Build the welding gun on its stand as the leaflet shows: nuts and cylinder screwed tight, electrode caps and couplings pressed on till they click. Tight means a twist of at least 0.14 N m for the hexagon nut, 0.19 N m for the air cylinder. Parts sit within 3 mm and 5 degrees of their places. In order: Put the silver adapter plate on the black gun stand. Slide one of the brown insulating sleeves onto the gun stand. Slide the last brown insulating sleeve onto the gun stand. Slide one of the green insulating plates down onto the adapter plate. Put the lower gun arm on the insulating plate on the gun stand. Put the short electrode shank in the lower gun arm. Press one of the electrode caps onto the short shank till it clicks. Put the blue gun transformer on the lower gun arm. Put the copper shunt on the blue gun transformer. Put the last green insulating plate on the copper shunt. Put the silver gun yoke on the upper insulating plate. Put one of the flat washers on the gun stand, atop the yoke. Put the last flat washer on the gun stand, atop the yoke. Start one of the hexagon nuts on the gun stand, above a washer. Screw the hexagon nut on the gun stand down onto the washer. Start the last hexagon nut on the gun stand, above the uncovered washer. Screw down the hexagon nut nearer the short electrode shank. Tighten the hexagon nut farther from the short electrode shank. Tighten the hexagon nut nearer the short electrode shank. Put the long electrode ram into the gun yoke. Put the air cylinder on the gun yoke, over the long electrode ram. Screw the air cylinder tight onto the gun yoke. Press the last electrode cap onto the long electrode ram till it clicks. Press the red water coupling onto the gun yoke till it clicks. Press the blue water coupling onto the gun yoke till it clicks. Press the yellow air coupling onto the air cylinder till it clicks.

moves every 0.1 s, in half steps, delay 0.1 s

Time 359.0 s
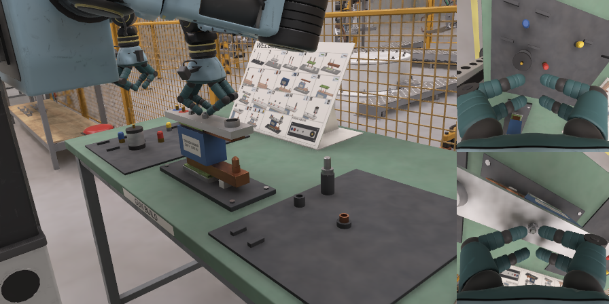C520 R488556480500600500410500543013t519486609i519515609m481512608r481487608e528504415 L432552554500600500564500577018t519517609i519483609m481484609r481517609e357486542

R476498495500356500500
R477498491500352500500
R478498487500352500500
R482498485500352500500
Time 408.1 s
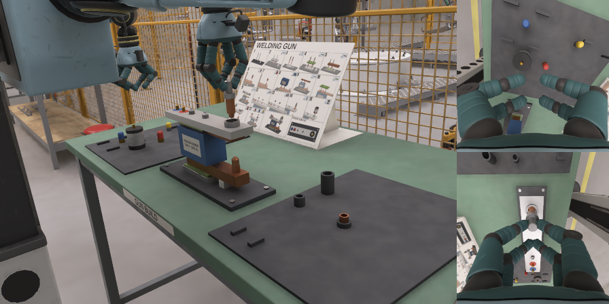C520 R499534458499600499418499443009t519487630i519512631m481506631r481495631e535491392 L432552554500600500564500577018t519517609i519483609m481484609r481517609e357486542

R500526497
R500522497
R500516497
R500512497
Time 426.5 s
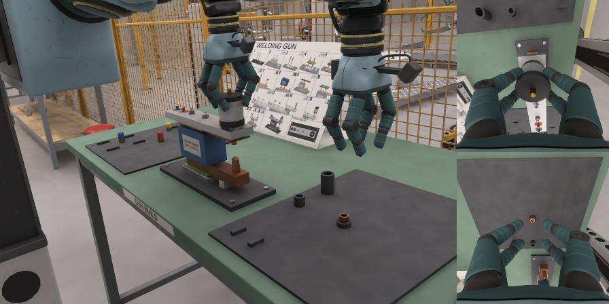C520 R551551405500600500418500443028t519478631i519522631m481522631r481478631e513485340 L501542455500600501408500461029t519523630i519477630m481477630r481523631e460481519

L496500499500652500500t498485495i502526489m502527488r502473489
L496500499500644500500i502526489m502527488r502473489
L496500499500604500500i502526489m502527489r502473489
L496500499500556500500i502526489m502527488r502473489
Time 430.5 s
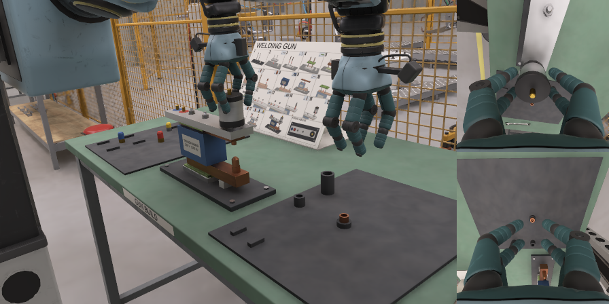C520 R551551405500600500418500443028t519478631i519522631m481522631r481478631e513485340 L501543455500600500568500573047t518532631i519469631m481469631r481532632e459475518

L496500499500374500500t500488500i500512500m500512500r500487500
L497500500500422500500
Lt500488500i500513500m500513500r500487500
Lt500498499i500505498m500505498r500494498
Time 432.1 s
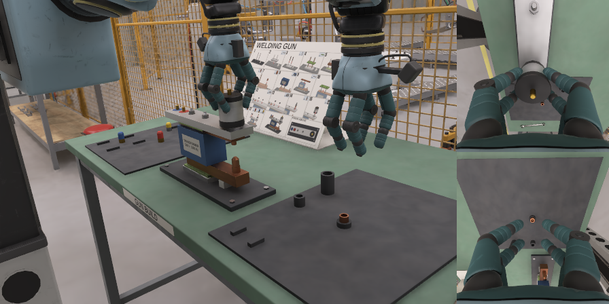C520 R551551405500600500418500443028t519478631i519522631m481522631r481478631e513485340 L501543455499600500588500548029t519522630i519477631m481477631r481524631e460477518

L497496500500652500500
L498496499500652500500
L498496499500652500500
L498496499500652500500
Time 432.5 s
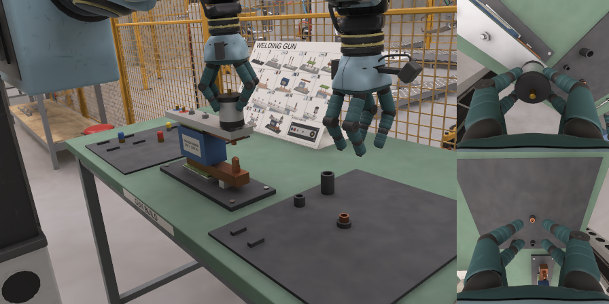C520 R551551405500600500418500443028t519478631i519522631m481522631r481478631e513485340 L501543455499600500592501462029t519522630i519477631m481477631r481523631e460479518

L498496499498652499500
L498496499498654499500
L498496499500654500500
L498496499500654500500
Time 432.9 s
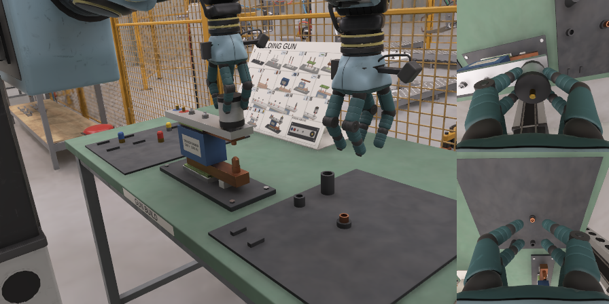C520 R551551405500600500418500443028t519478631i519522631m481522631r481478631e513485340 L501543455500600500528500404029t519522630i519477631m481477631r481523631e460480518

L497496498500652500500
L497496498500652500500
L497496498500652500500
L497496498500652500500
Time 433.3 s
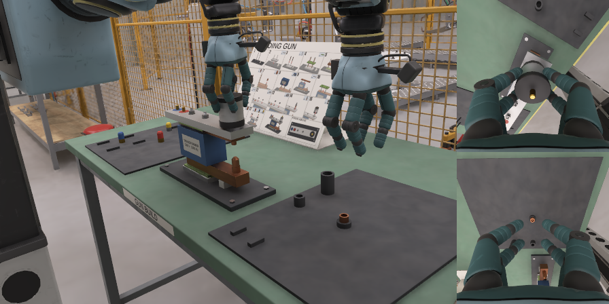C520 R551551405500600500418500443028t519478631i519522631m481522631r481478631e513485340 L501543455500600501452500412029t519522630i519477631m481477631r481523631e460480518

L497496498500652500500
L496496499500652500500
L496496499499654502500
L496496499499654502500
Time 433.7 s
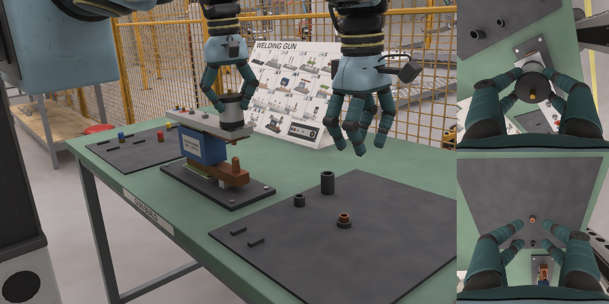C520 R551551405500600500418500443028t519478631i519522631m481522631r481478631e513485340 L501543455500600500400500493029t519522630i519477631m481477631r481523631e460481519

L496496499500626500500
L496496499500578500500
hold
hold
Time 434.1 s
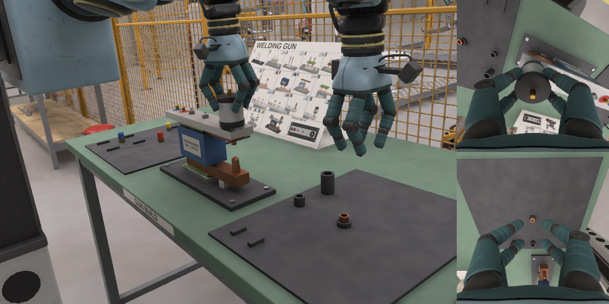C520 R551551405500600500418500443028t519478631i519522631m481522631r481478631e513485340 L501543455500600500417500556029t519522630i519477631m481477631r481523631e459481519

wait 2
Lt499489496i501521492m501521492r501478492
Lt500496499i500507498m500507498r500492498
Lt500501500i500499500m500499500r500501500
Lt500503500i500497500m500497500r500503500
Lt500505500i500495500m500495500r500504500
Lt499507501i500493500m500493500r500506500
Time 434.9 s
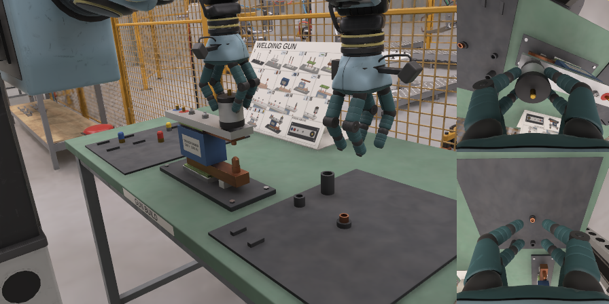C520 R551551405500600500418500443028t519478631i519522631m481522631r481478631e513485340 L501543455500600500418500557035t519525630i519474631m481474631r481527631e460481519

Lt499506501i500494500m500493500r500506500
L497500500i500496500m500496500r500504500
L497500500500492500500m500499500r500501500
L497500500500452500500
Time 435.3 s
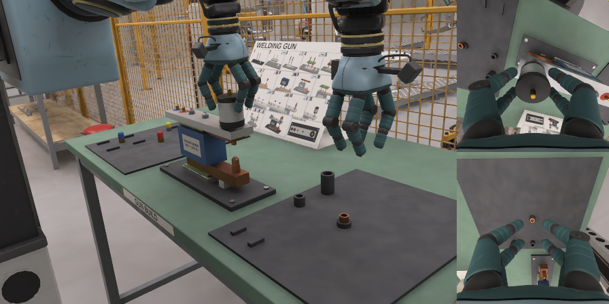C520 R551551405500600500418500443028t519478631i519522631m481522631r481478631e513485340 L501543455500600500418500557047t518531631i519469631m481468631r481532631e460481519

L497500500500404500500
L497498500501368498500
L497498500501354498500
L497498500501348498500
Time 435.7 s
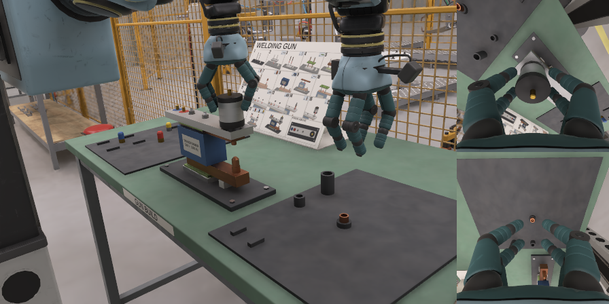C520 R551551405500600500418500443028t519478631i519522631m481522631r481478631e513485340 L501543455500600501400500506047t518532631i519468631m481468631r481532631e460481519

L497500500498348499500
L499500502498348499500
L499500502498348499500
L499498502500348500500
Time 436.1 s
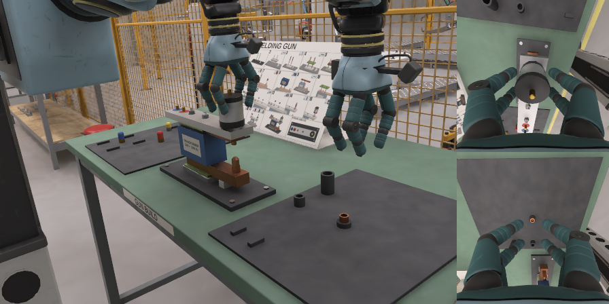C520 R551551405500600500418500443028t519478631i519522631m481522631r481478631e513485340 L501543455500600500432500426047t518532631i519468631m481468631r481532631e460481519

L497498500500348500500
L497498500500348500500
L496500502501346498500
L496500502501346498500
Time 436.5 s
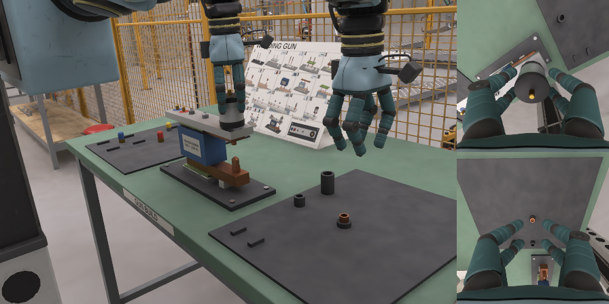C520 R551551405500600500418500443028t519478631i519522631m481522631r481478631e513485340 L502543455500600500515500401047t518532631i519468631m481468631r481532631e460480519

L496498502500348500500
L496498502500348500500
L496498502500348500500
L496500502500348500500
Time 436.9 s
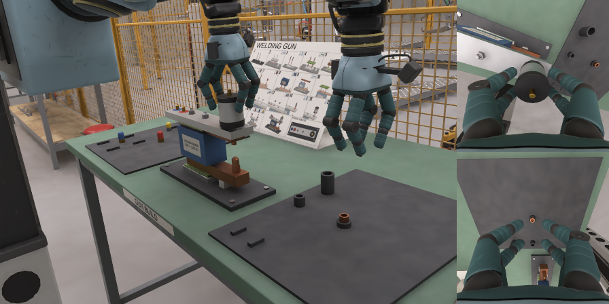C520 R551551405500600500418500443028t519478631i519522631m481522631r481478631e513485340 L502543455500600500587500450047t518532631i519468631m481468631r481532631e460480519

L497500500500348500500e502486494
L496500499500348500500
L496498499500348500500
L496498499500348500500
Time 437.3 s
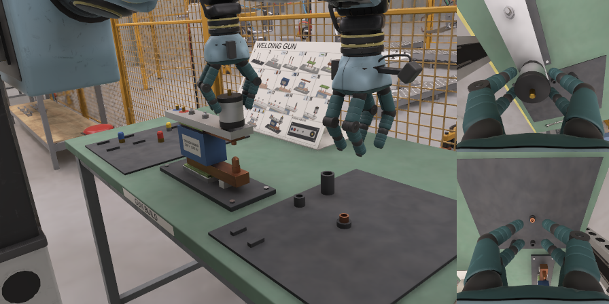C520 R551551405500600500418500443028t519478631i519522631m481522631r481478631e513485340 L501543455500600500593500536047t518532631i519468631m481468631r481532631e459478519

L496498499500346500500
L496498502500346500500
L496498502500356500500t500494500i500506500m500506500r500494500
L497498500500398500500t500488500i500512500m500512500r500488500
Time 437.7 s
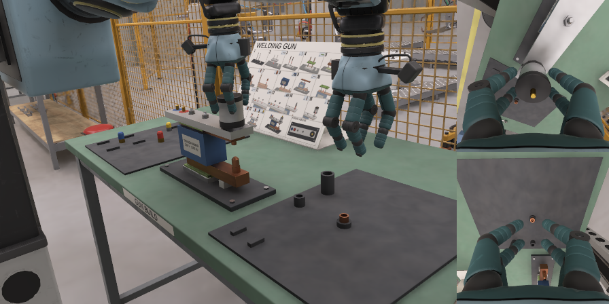C520 R551551405500600500418500443028t519478631i519522631m481522631r481478631e513485340 L501543455500600500530500595047t518532631i519468631m481468631r481532631e459476518

L497500500500444500500t500488500i500512500m500512500r500488500
Lt500489500i500512500m500512500r500489500
L496500499t500494498i500508498m500509498r500490497
Lt500487495i500520493m500520493r500480492
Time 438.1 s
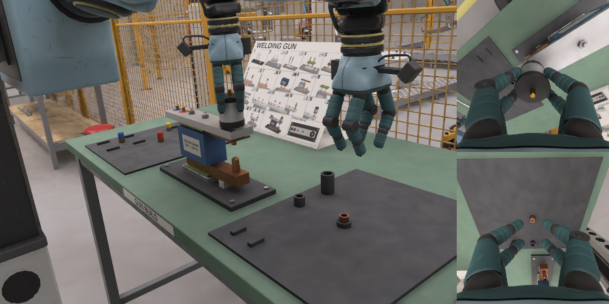C520 R551551405500600500418500443028t519478631i519522631m481522631r481478631e513485340 L501543455500600500495500600032t518524632i519475632m481475632r481524632e459475518

Lt500481491i500529486m500530486r500471486
Li500528487m500529487r500472487
L496498499500510500500t500482493i500526488m500527488
L497498500500550500500
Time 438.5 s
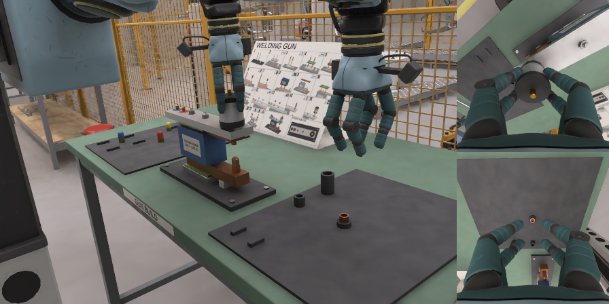C520 R551551405500600500418500443028t519478631i519522631m481522631r481478631e513485340 L501543455500600500496500600029t519523630i519477631m481477631r481523631e459475518

L497498500500598500500
L497498500500632500500
L497498500500646500500
L497498500500652500500
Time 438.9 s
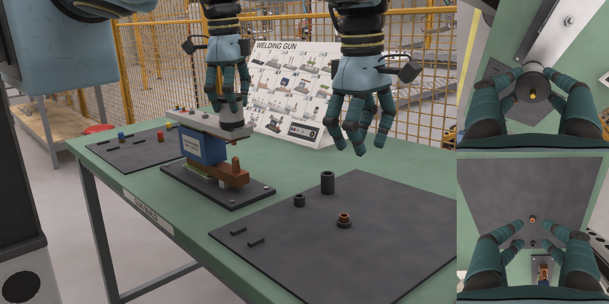C520 R551551405500600500418500443028t519478631i519522631m481522631r481478631e513485340 L501543455500600500539500592029t519523630i519477631m481477631r481523631e459476518

L497498500500652500500
L497498500500652500500
L497498500500652500500
L497498500500654500500
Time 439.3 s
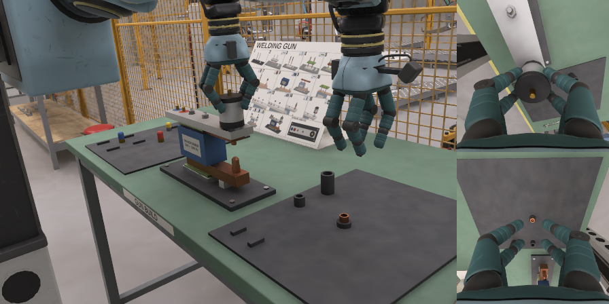C520 R551551405500600500418500443028t519478631i519522631m481522631r481478631e513485340 L501543455500600500599500517029t519522630i519477631m481477631r481523631e459478518

L498498499500654500500
L498498499501654498500
L498498499500652500500
L498498499500652500500
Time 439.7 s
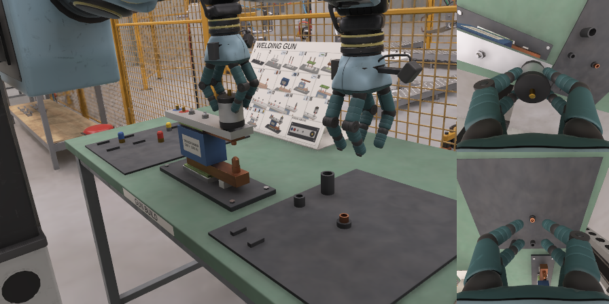C520 R551551405500600500418500443028t519478631i519522631m481522631r481478631e513485340 L501543455500600500575501433029t519522630i519477631m481476631r481523631e460479518

L498498499500652500500
L498498499498652499500
L498498499498652499500
L498498499500652500500
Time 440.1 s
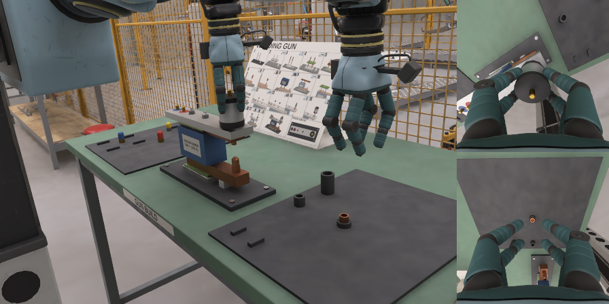C520 R551551405500600500418500443028t519478631i519522631m481522631r481478631e513485340 L501543455500600500495500400029t519522630i519477631m481476631r481523631e460480518

L498498499500654500500
L498498499500654500500
L496498499500654500500
L496498499500652500500i501527489m501528488r501473489
